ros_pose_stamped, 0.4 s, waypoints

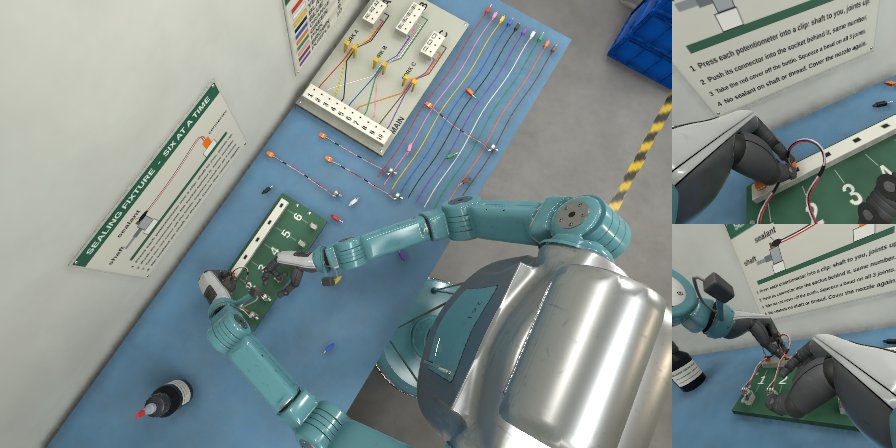R 534 116 73, 13 85 -51, 99 -14 2, 18, tips 15 24 124, 15 70 125, 6 44 74. L 653 146 58, 3 -39 -92, -100 3 -4, 0, tips 10 -34 125, 17 -49 125, 7 -45 64. Base. Camera 369 89 1139, 10 -17 -98, -87 -49 0
right_pose: {position: {x: 0.5343, y: 0.1160, z: 0.0726}, orientation: {x: -0.653, y: -0.573, z: -0.378, w: 0.319}}
right_gripper: {position: 0.0183}
right_thumb: {thumb_x: 0.0152, thumb_y: 0.0237, thumb_z: 0.1243}
right_index: {index_x: 0.0151, index_y: 0.0703, index_z: 0.1251}
right_middle: {middle_x: 0.0065, middle_y: 0.0436, middle_z: 0.0744}
left_pose: {position: {x: 0.6533, y: 0.1458, z: 0.0579}, orientation: {x: 0.680, y: -0.706, z: 0.152, w: 0.127}}
left_gripper: {position: 0.0000}
left_thumb: {thumb_x: 0.0100, thumb_y: -0.0335, thumb_z: 0.1252}
left_index: {index_x: 0.0169, index_y: -0.0495, index_z: 0.1249}
left_middle: {middle_x: 0.0066, middle_y: -0.0447, middle_z: 0.0635}
base: {forward: 0.0000, left: 0.0000, turn_left: 0.000}

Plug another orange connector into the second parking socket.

right_gripper: {position: 0.0184}
right_thumb: {thumb_x: 0.0146, thumb_y: 0.0234, thumb_z: 0.1250}
right_index: {index_x: 0.0153, index_y: 0.0709, index_z: 0.1255}
right_middle: {middle_x: 0.0064, middle_y: 0.0429, middle_z: 0.0740}
left_pose: {position: {x: 0.6533, y: 0.1459, z: 0.0578}, orientation: {x: 0.678, y: -0.707, z: 0.156, w: 0.125}}
left_gripper: {position: 0.0002}
left_thumb: {thumb_x: 0.0154, thumb_y: -0.0469, thumb_z: 0.1213}
left_index: {index_x: 0.0179, index_y: -0.0425, index_z: 0.1229}
left_middle: {middle_x: 0.0066, middle_y: -0.0448, middle_z: 0.0645}
base: {forward: -0.0006, left: 0.0001, turn_left: 0.000}
